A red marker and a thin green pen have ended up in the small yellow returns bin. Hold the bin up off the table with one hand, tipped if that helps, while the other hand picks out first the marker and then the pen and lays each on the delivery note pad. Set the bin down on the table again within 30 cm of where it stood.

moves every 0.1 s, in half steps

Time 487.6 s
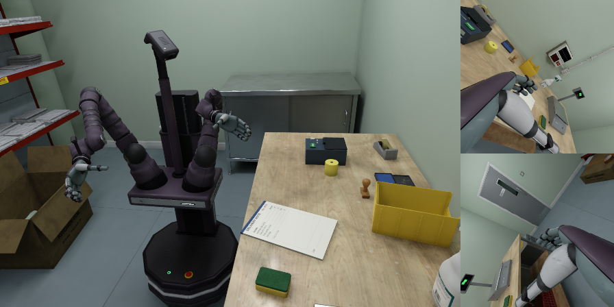C527 R367636482583504444446529421114t515476637i521609641m504609641r487610636l472611618e322597618 L493616531504502400403475496114t515524637i521391641m504391641r487390636l472389618e468637670

hold
R500496500 L500496500
R500488500e500488500 L500488500e500488500
R500476500e500476500 L500476500e500476500
R500462500e500460500 L500462500e500460500
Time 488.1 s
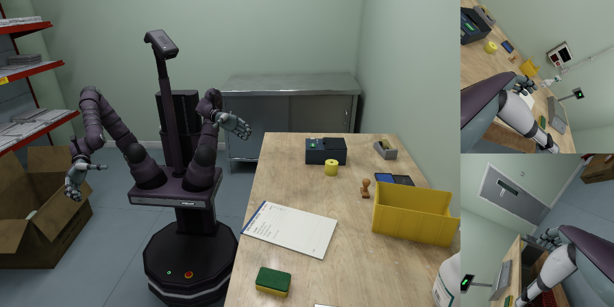C527 R367635482583504444446529421114t515476637i521609641m504609641r487610636l472611618e322595618 L493615531504502400403475496114t515524637i521391641m504391641r487390636l472389618e468636670

R502450499e500450500 L500450500e500450500
R502438499e501444502 L502438499e502442499
R502432499e501442504 L502432499e503438498
R500432500e501442504 L502432499e503438498
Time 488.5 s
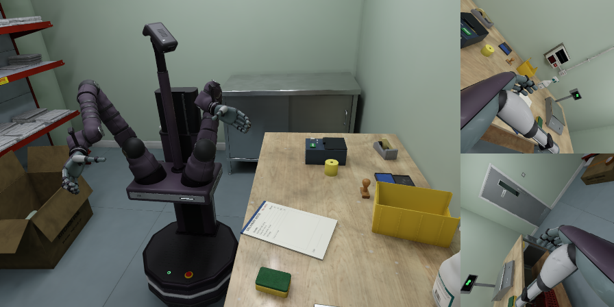C527 R367626482583504444446529421114t515476637i521609641m504609641r487610636l472611618e322587618 L494606531504502400403475496114t515524637i521391641m504391641r487390636l472389618e468627670

R500434500e500442503 L500436500e502440499
R500438500e498442501 L499438498e500440500
R499440498e500442500 L499440498e500440500
R500444500e500442500 L499444498e500442500
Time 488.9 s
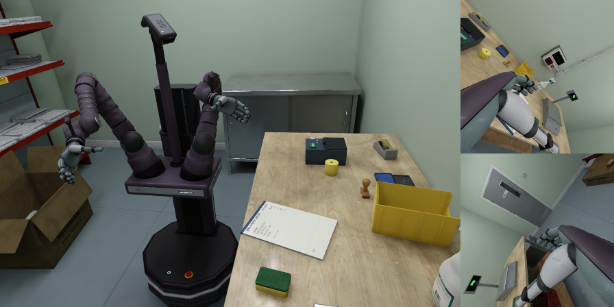C527 R367616482583504444446529421114t515476637i521609641m504609641r487610636l472611618e322578619 L493596531504502400403475496114t515524637i521391641m504391641r487390636l472389618e468618670

R500444500e500442500 L500444500e500442500
R500442500e500442500 L500442500e500442500
R502442499e500442500 L500440500e500442500
R502442499e500442500 L502442499e500442500
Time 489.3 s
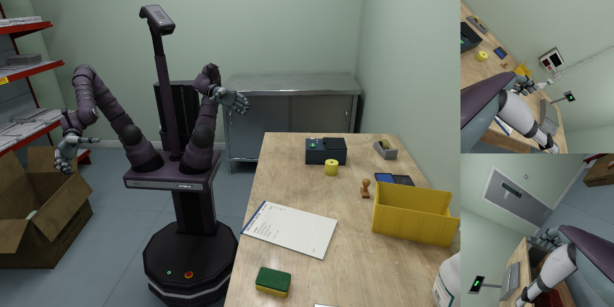C527 R367607482583504444446529421114t515476637i521609641m504609641r487610636l472611618e322569619 L493587531504502400403475496114t515524637i521391641m504391641r487390636l472389618e468609670

R502444499e500442500 L502444499e500442500
R500442500e500442500 L502442499e500442500
R500442500e500442500 L500442500e500442500
R500442500e500442500 L500442500e500442500
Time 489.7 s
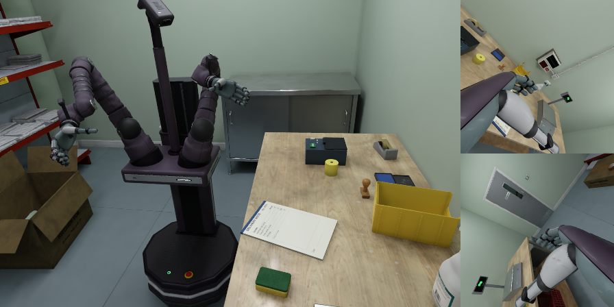C527 R367598482583504444446529421114t515476637i521609641m504609641r487610636l472611618e322560619 L493578531504502400403475496114t515524637i521391641m504391641r487390636l472389618e468600670

R500442500e500442500 L500444500e498442501
R499446498e500442497 L500446500e498444501
R499452498e499442496 L500452500e497446502
R502464499e501452494 L500464500e497456502
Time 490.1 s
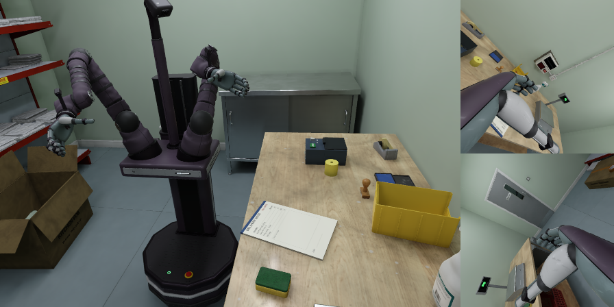C527 R367589482583504444446529421114t515476637i521609641m504609641r487610636l472611618e322551619 L493569531504502400403475496114t515524637i521391641m504391641r487390636l472389618e468591670

R502478499e499468496 L502478499
hold
hold
hold
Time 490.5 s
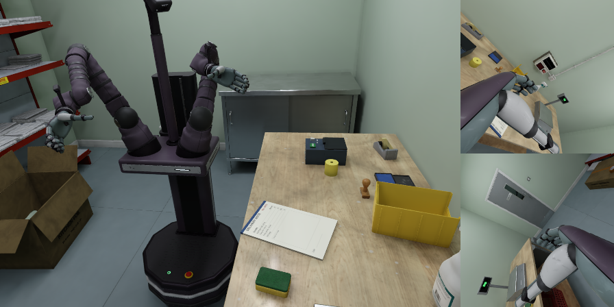C527 R367587482583505444446529421114t515476637i521609641m504609641r487610636l472611618e321547618 L494567531504502400403475496114t515524637i521391641m504391641r487390636l472389618e468587670

hold
L522508496505502496500t500492502i500509500m500509500r500509500l501506503
L547518492511506492500t500489502i500512500m500512500r500512500l501510503
L579532489520510483500t500489502i500512500m500512500r500512500l500510502
L604542485526512478500t500487500i500512500m500512500r500512500l500511500
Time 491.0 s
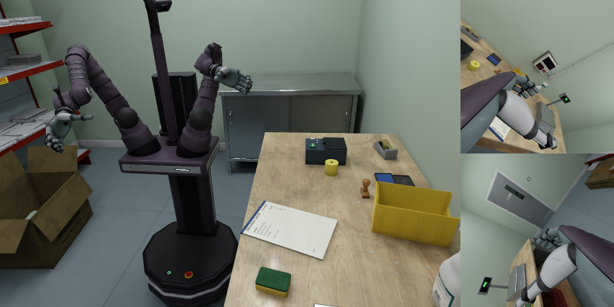C527 R367587482583504444446529421114t515476637i521609641m504609641r487610636l472611618e321547618 L499569530501507400402479497096t515514640i521402641m504402640r488402636l473399622e473588670

L622550483529514476500t500488500i500512500m500512500r500512500l500510499
R503498500 L631554482531514474500t500489500i500512500m500512500r500512500l500510499
R512494503498496507500 L633556481532514473500t500496501i500503500m500502500r500506500l500507500
R526490505494492515500 L634556479532514473500t501483500i500509499m500505499r500504500l500505500
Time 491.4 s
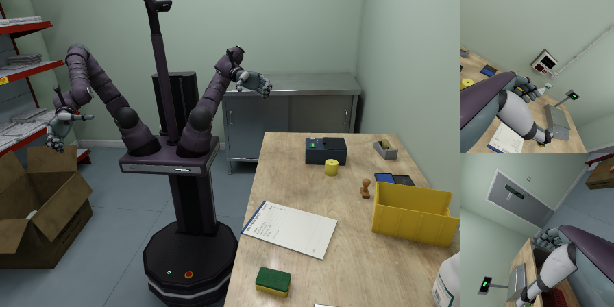C527 R368586482583505445446529421114t515476637i521609641m504609641r487610636l472611618e322547618 L518578528495523403400492503070t515501640i521416641m504415641r488416636l473412621e488593668

R542484509491488524500 L634558479533514470500t500496500i500503500m500502500r500501500
R557478513486482531500 L634556479533514470500t500485499i500509499m500506499
R568474514485480536500 L633556481533514470500t499507499i500497500m500500501
R573472518484478539500 L632556479532514473500
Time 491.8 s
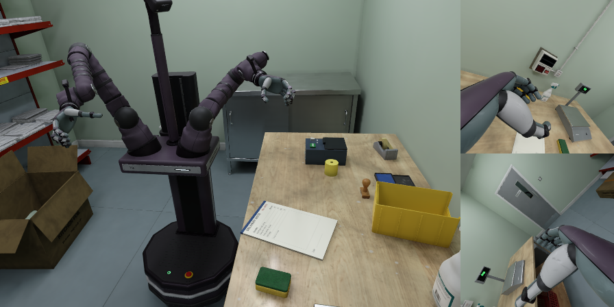C527 R376584484586514451449516415114t515476637i521609641m504609641r487610636l472611618e323546619 L539588525492541409401507512053t515489640i521422640m504419640r488417636l473414621e501597663

R576470518483478540500 L630558477534514472500
R576470518483478540500 L628560474533514470500
R578470517483478540500 L623564468533512468500
R576470518483478540500 L618568461533508468500
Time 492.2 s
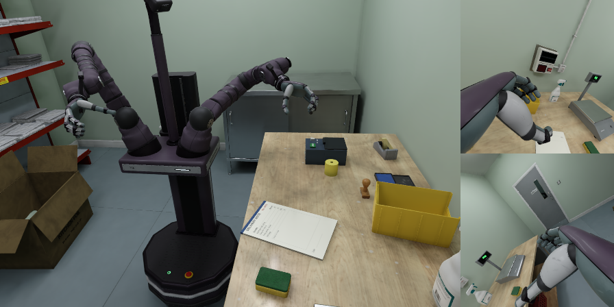C527 R388580487586530459458497409114t515476637i521609641m504609641r487610636l472611618e327544619 L560598521492557418404519522066t515498639i521417640m504417641r488417636l473414621e514601655

R579470519483476540500 L612572453534506465500e562496436
R577470520483476540500 L605574447532504463500
R577470520483476540500 L596576441531502462500
R577470520483478540500 L587578435530500460500
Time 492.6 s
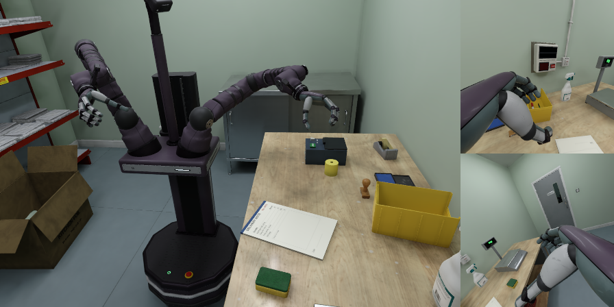C527 R401576490583545466472480406114t515476637i521609641m504609641r487610636l472611618e331543619 L578611514502572430410532530066t515498639i521417640m504417641r488417636l473414621e523600644

R579472519483478540500 L577582430529498458500e543466420
R580472520483478540500 L568584424528496457500e545474414
R581472522483478540500 L559586419526492455500e549488408
R581470522483478540500 L551586415524490455500e553508403
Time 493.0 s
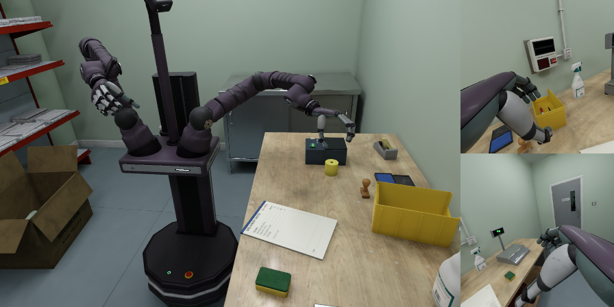C527 R413573493574560471490467406114t515476637i521609641m504609641r487610636l472611618e337541618 L590625503519580443418545535066t515498639i521417640m504417641r488417636l473414621e531596631

R580470520483476540500 L544586412522490453500e556532398
R580472520484476539500 L540584410521490454500e555548394
R578472521483478538500 L535582409519490456500e551558392
R573474521484480535500 L533578413518490457500e544562395
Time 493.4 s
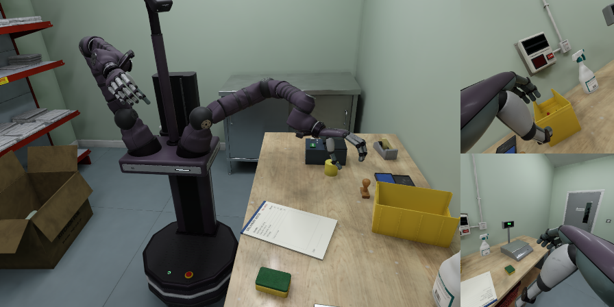C527 R425569497563573474510459409114t515476637i521609641m504609641r487610636l472611618e338540614 L599640490541579454429559539066t515498639i521417640m504417641r488417636l473414621e539602615

R559478519487484530500 L526564428515492464500e533556410
R542482513490486523500 L519548446511494472500
R524488509 L509528466
L502514483503496490500
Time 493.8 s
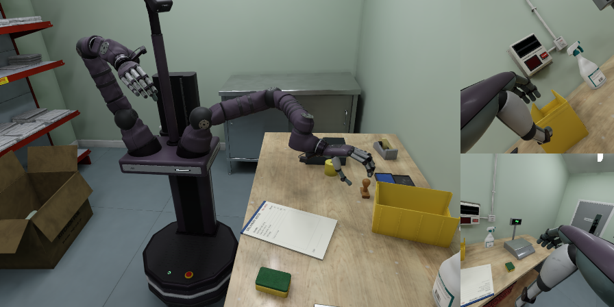C527 R433567499554580474523456413114t515476637i521609641m504609641r487610636l472611618e338540608 L604649480555574462438567541066t515498639i521417640m504417641r488417636l473414621e543610603

hold
L497498500
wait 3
R497498502
R495498504 L498494504
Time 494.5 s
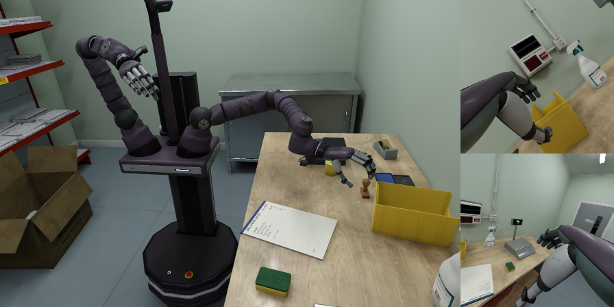C527 R434567499553580474524456414114t515476637i521609641m504609641r487610636l472611618e338540608 L604650479557573463439568541066t515498639i521417640m504417641r488417636l473414621e544610602

R494496505
hold
hold
hold
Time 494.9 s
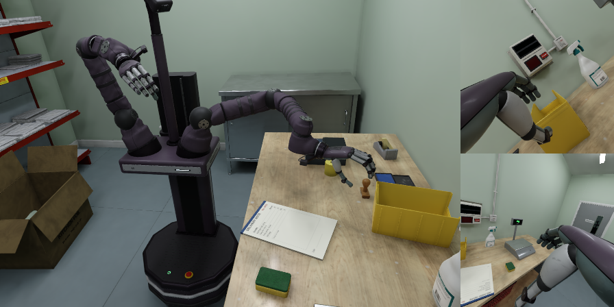C527 R433566499553580474524456414114t515476637i521609641m504609641r487610636l472611618e338540608 L604649480557573463439568541066t515498639i521417640m504417641r488417636l473414621e544610602

hold
L512508496t500496500i500505500m500506499r500505500l500505500
L527522490
L544536482m500505500r500505500l500505500
R498500501 L552546479t500497500i500504500m500505500r500505500l500505500
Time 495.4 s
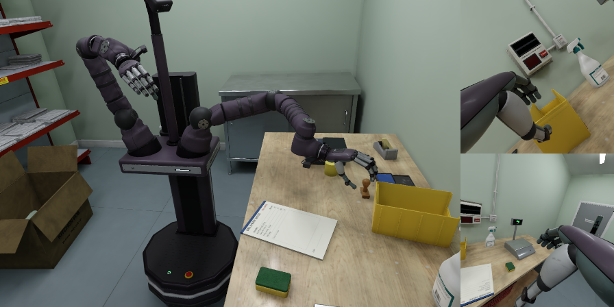C527 R433566499553580474524456414114t515476637i521609641m504609641r487610636l472611618e338540608 L607652478557573463439568541057t515495639i521422640m504423640r488421636l473419621e544612600

L549552478i500504500m500505500r500505500l500505500
L542556483t500497500i500504500m500505500r500505500l500505500
L533554488t500497500i500504500m500505500r500505500l500505500e504552479
L524554492t500497500i500504500m500505500r500505500l500505500e506550481
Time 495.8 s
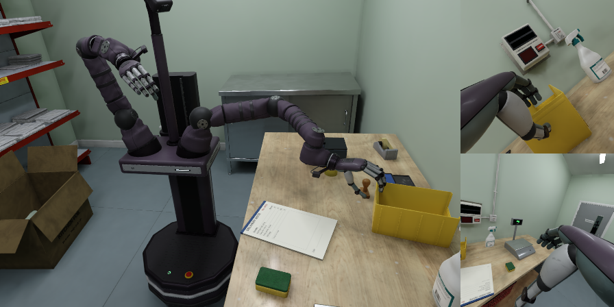C527 R434566499554580474524456414114t515476637i521609641m504609641r487610636l472611618e338540608 L615661475557573463439568541048t515491639i521427640m504429640r488428636l473426621e545618595

L515550496t500497500i500504500m500505500r500505500l500505500e503544488
L508542497t500496500i500504500m500505500r500505500l500505500e502522486
L502528499t500496500i500504500m500505500r500505500l500505500e502510489
Lt500495500i500504500m500505500r500505500l500505500e501504494
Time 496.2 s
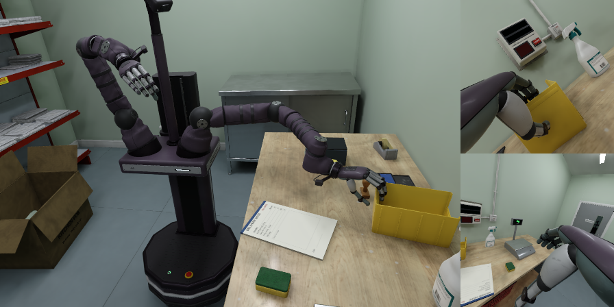C527 R434567499553580474524456414114t515476637i521609641m504609641r487610636l472611618e338540608 L617668474557573463439568541037t515487639i521432640m504436640r488434636l473432621e546623593

Lt500495500i500504500m500505500r500505500l500505500
L500500503t500495500i500504500m500505500r500505500l500505500
Lt500496500i500504500m500505500r500505500l500505500
Lt500496500i500504500m500505500r500505500l500505500
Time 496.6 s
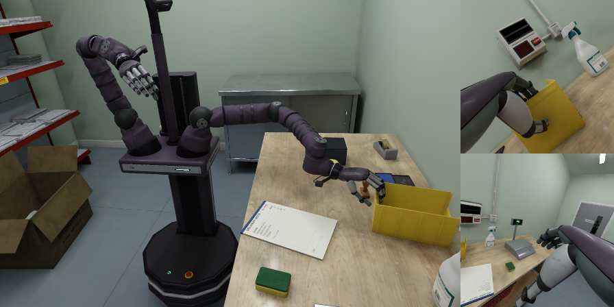C527 R434567499553580474524456414114t515476637i521609641m504609641r487610636l472611618e338540608 L617669474557573463439568541026t515481639i521437640m504442640r488441636l473439621e546624593

Lt500496500i500504500m500505500r500505500l500505500
Rm500499500 Lt500495500i500504500m500505500r500505500l500505500
Ri498500500m500485500r500492501l500499501 Lt500495500i500504500m500505500r500505500l500499500
Ri496500500m500452486r500461496l499477508 Lt500495500i500504500m500505500r500505500l500499500
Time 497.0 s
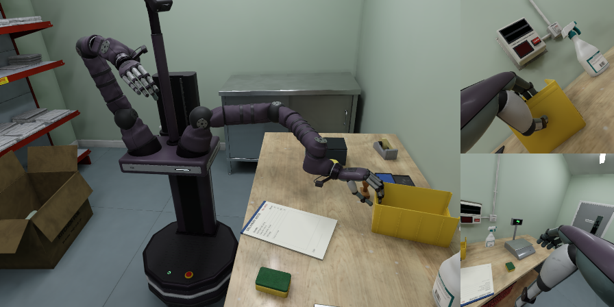C527 R434567499553580474524456414114t515476637i521609641m504609641r487610636l472611618e338540608 L617669474557573463439568541016t515476639i521442640m504448640r488446636l473443621e546624593

Ri495500500m501435460r502434471l501439499 Lt500495500i500504500m500505500r500505500
Ri496500500m503447445r504436446l505424466 Lt500495500i500501500m500504500r500505500
Rm502476457r503464447l506449440 Lt500495500i500499500m500501500
Rl504484453 Lt500495500
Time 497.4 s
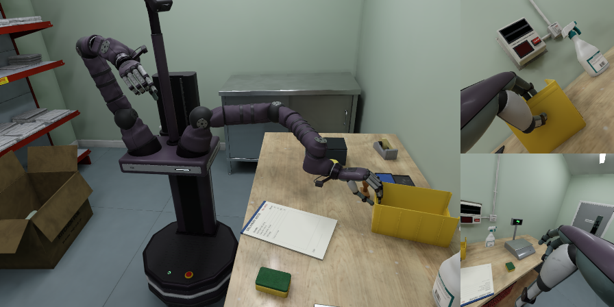C527 R434567499554580474524456414082t515475637i515609641m506536587r491533586l476529587e338540608 L617669474557573463439568541007t515470640i521444640m504452641r487453637l473441621e546624593

Rm500499493l502501479 Lt500498499i500502499m500502499l500501500
Rr500500493l501501494 Lt500498499r500502499
Rt500509502i500489500r500501494l501501495 L498488501t500492498i500506499m500505498
Rt500511502i500488500 L498472501t501485496i499507498m500506497r501503498l500502499
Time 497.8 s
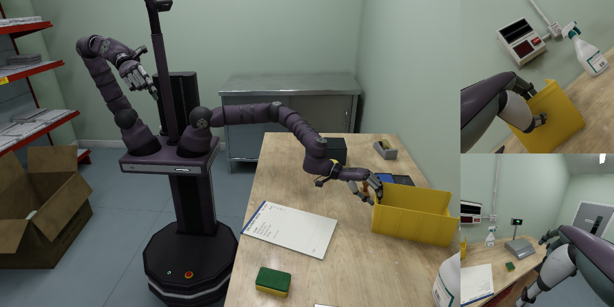C527 R434567499553580474524456414079t515477638i515607641m506535580r491532572l478531564e338540608 L617669474557573463439568541005t515469639i521446640m504453641r487453636l473442621e546623593

Rt500515502i500488500 L494450505t501483495i499507498r501504498
Rt500511501i500488500 L487430510499502498500t501481494i499507498m500506497
Ri500488500 L471424522499506498500r500502499
Ri500488500 L446430538499514498500i500507498m501507497r500502499
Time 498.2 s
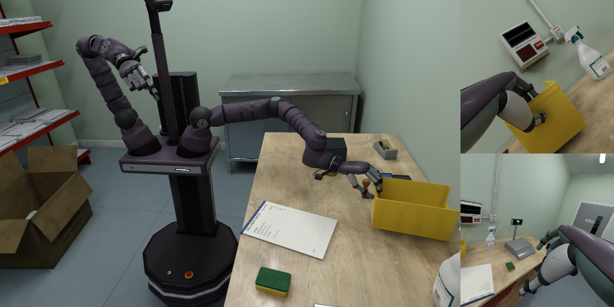C527 R434567499553580474524456414053t515494642i515589641m506535580r491532570l478532563e338540608 L616661475556574462439567541002t516467639i520447640m503454641r488454636l473444620e545617595

Rt500505498i500488500 L425442553500520500500t500484495i500509497m501507496r500503499
Rt500509499i500488500 L409456565500524500500
Rt500511500i500495500 L403466570500526500500e470458607
Rt500511500i500496500 L399470573500528500500i499507497r501504498e464462609
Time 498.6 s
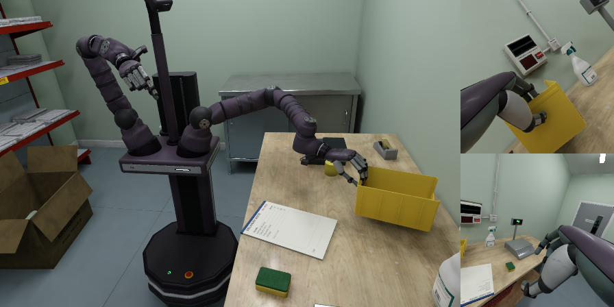C527 R434567499553580474524456414039t515502640i515575641m506535580r491532570l478532563e338540608 L603654484551574456443567548002t516468639i521448640m504454641r487454636l472444620e542607609

R505504506498498501500t500501500i500496499 L401472574500530500500e459466608
R522514516495492504500t500510500i501484497m500500498r500501498l500501498 L401472579500530500500
R546530531492482509500t499500500i500499500m501500500r499500500l499500500 L405476583499532498500
R571546545488472514500t500502500i500504501m500500501r500500501l500500501 L410480590499532498500
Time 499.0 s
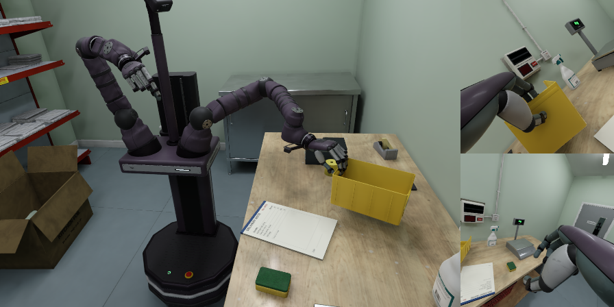C527 R437569501553581474528455415025t515510640i516565639m506535579r491533569l478532561e338540607 L588650496543575449451566557002t516468639i521448640m504454641r487454636l472444620e535601626

R591558555486466518500t500500499 L416482595499534498500
R601566562486462521500 L423484600500536500500
R606570565486460521500t500501500e504510422 L426486605500538500500
R609570566484460519500 L433490610499538498500
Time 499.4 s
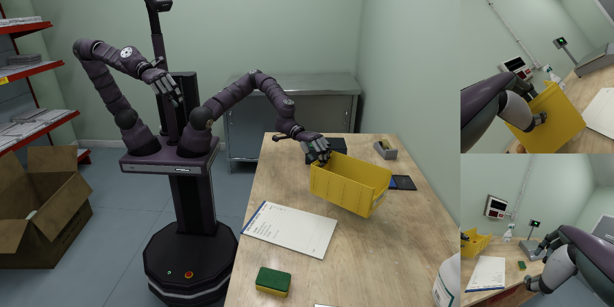C527 R452579509548585478548453426029t515510639i515573641m506535580r491532571l478532563e338541599 L575648510532575443462566565002t516468639i520448640m504454641r487455636l472444620e523594642

R610570567484460519500 L438492614497540500500
R610570567484460519500 L446494618497540500500
R612572566484458519500 L450496620497540500500
R611570565484458519500 L453498620497540500500e419504563
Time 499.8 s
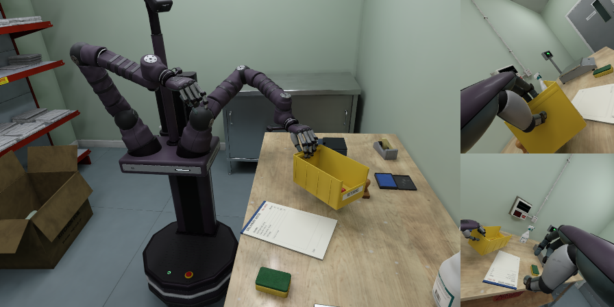C527 R469590520543588480568454443029t515510640i515573641m506535580r491532571l478532563e342543583 L565648528520575437477566572002t516468639i520448640m504454641r487455636l472444620e508592655

R611570565483460520500 L455498621497542500500
R609570566483460520500 L455500621497542500500t499483495m501507496
R609570566483460520500 L457500620497542500500
R609572566484460519500 L457500620497542500500
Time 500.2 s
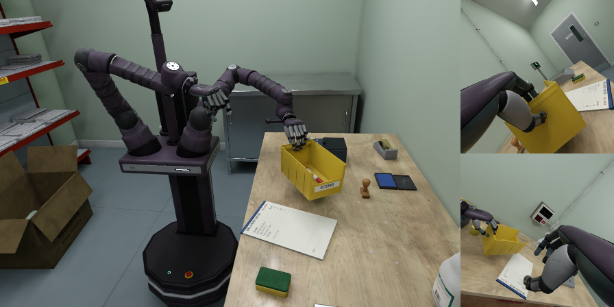C527 R487602530536591481584459464029t515510640i515573641m506535580r491532571l478532563e354547568 L558648546506575434493566575002t516468639i520448640m504454641r487455636l472444620e497592663

R612570566484460519500 L459500618498542501500
R611572565486460521500 L459500616498542501500
R611570565484460522500 L459500613498540501500
R609572566483460520500 L459502613498540501500e483508510
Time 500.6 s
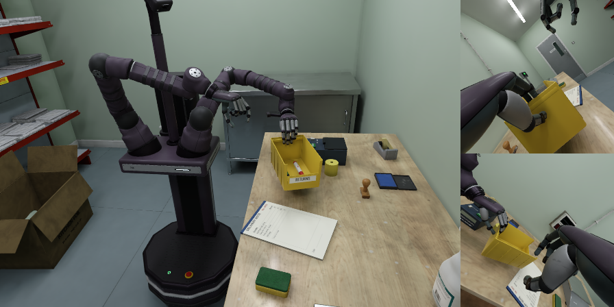C527 R505613540530594481594468486029t515510640i515573641m506535580r491532571l478532563e371552560 L551648564491575435510566575002t516468639i520448640m504454641r487455636l472444620e491595668

R610570567483460520500e626562465 L462500606498538501500e491496502
R610572567484460519500 L463500595497536500500e499496498
R609570566484460519500 L470498577497530500500t498483494i500506497
R604570562484462519500 L477498560497524500500
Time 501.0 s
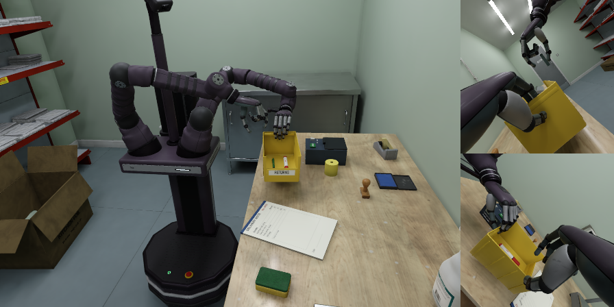C527 R520623549524595479597477507029t515510640i515573641m506535580r491532571l478532563e391563555 L545649578480576438522565572002t516468639i521448640m504454641r487455636l472444620e489594668

R593562558486466518500 L484498542498518501500
R575550547488472514500 L489498526
R551536532492480509500
L495496504
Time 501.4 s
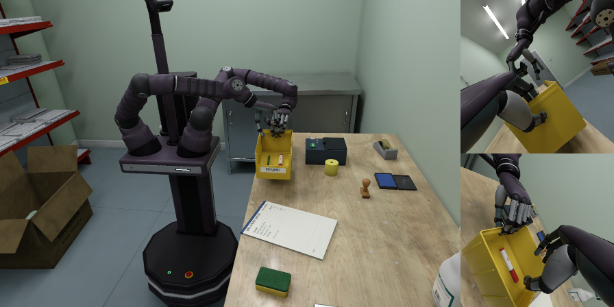C527 R535634558518595475596489527029t515510640i515573641m506535580r491532571l478532563e408573555 L543649585474576440529565570002t516468639i521447640m504454641r487454636l472444620e489595668

R510508507498494501500 L497496500496500501500
hold
Lt497484495i499506498m500508495
L497496500496500501500
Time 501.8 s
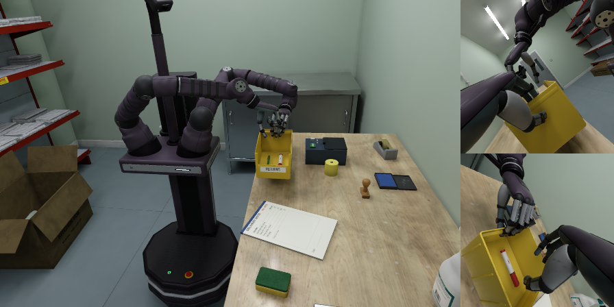C527 R537635559518595475595490530029t515510640i515573641m506535580r491532571l478532563e410575555 L543649585474575440529566570002t516468639i521447640m504454641r487455636l472444620e489595668

L497496500
hold
hold
R496498495 L496498495
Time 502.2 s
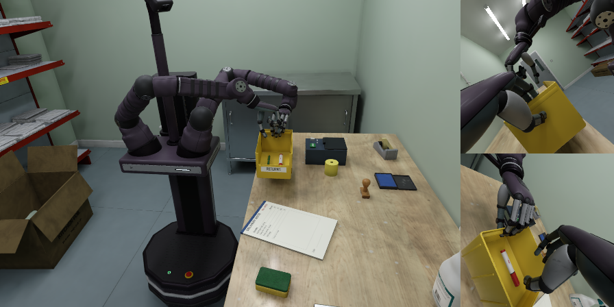C527 R537635559518595475595490530029t515510640i515573641m506535580r491532571l478532563e410575555 L543649585474575439529566569002t516468639i520447640m503454641r487455636l472444620e489596668

hold
hold
hold
hold
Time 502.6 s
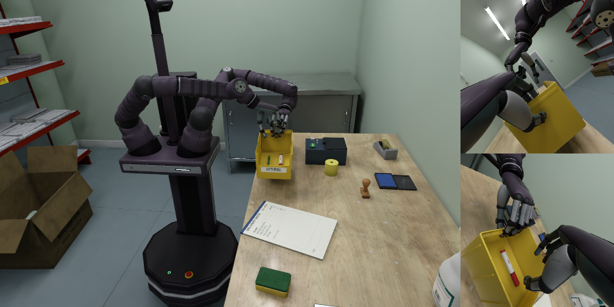C527 R537635559518595475595490530029t515510640i515573641m506535580r491532571l478532563e410575555 L543649584474575439529566569002t515468639i520447640m503454641r487455636l472444620e489596668

R502516496503500500500
R506536495504498502500
R513564490
R517582490504496502500e529552486
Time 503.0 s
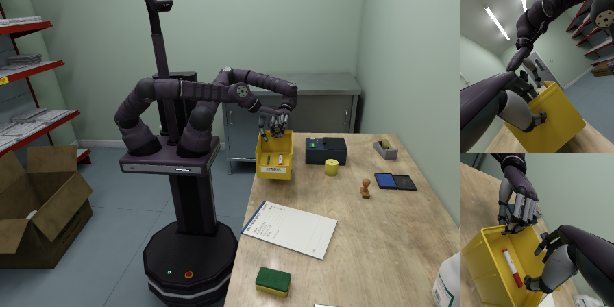C527 R538641558517596477595490530029t515510640i515573641m506535580r491532571l478532563e412577554 L543649584474575439529566569002t515468639i520447640m503454641r487455636l472444620e489596668

R519592486
R521596484
R521594484
R520590487 Lt496484495m502509494
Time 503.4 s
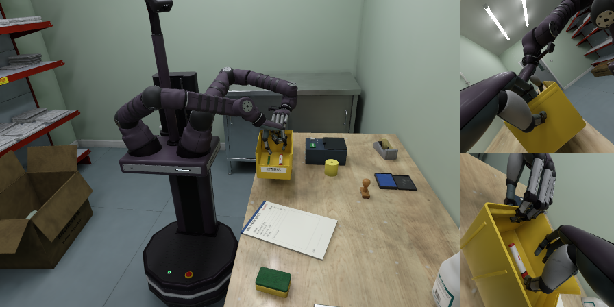C527 R542654556517596478595490531029t515510640i515573641m506535580r491532571l478532563e416585553 L543649584474575439529566569002t515468639i520447640m503454641r487455636l472444620e489596668

R514576489
R508560494
R502536496
R499518498
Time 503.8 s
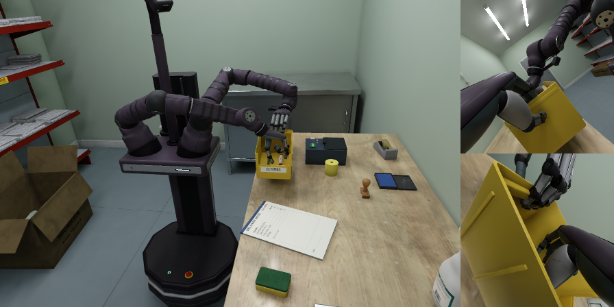C527 R544665555517596478595490531029t515510640i515573641m506535580r491532571l478532563e420590553 L543649584474575439529566569002t516468639i520447640m505454641r487455636l472444620e489596668

hold
hold
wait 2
R497508500t500504500i500495500
R497516500
